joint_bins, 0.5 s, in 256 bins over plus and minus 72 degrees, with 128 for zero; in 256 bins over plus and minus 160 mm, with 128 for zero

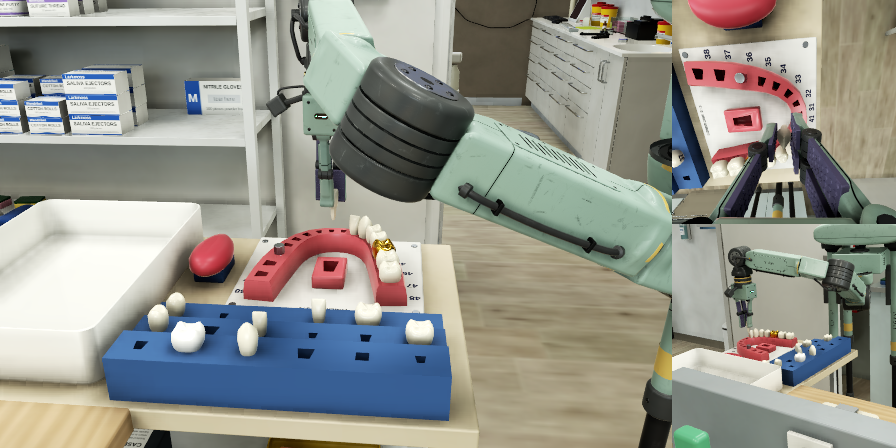R joints -9 114 77 98 65 99 -74, 563 -335 103, 0 0 -100, -34 -94 0, 16. Torso joints 618. Base. Camera 684 502 402, -14 -91 -38, -99 16 -1

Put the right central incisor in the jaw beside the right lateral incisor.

133 127 132 130 130 124 124 19 128 128 128 128
